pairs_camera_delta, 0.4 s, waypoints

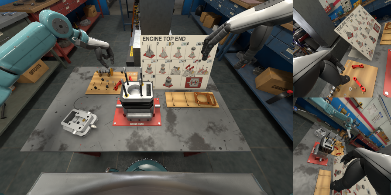R 216 -109 281, -1 57 82, -87 -41 28, 72, tips 15 3 125, 21 90 126, 4 90 126. L -192 -174 502, 13 64 76, -54 69 -49, 11, tips 16 -28 125, 15 -65 126, 7 -43 74. Base. Head 0 55. Camera 496, 0 -57 -82

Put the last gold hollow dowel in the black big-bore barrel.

R: grip=-1 thumb thumb_x=+0 thumb_y=+0 thumb_z=+0 index index_x=+0 index_y=+0 index_z=+0 middle middle_x=+0 middle_y=+0 middle_z=+0 | L: position x=-83 y=-21 z=+85 rotation rx=+0.0 ry=-14.8 rz=-20.9 grip=+1 thumb thumb_x=+0 thumb_y=+0 thumb_z=+0 index index_x=+0 index_y=+0 index_z=+0 middle middle_x=+0 middle_y=+0 middle_z=+0 | head pan=-0.1 tilt=+0.1
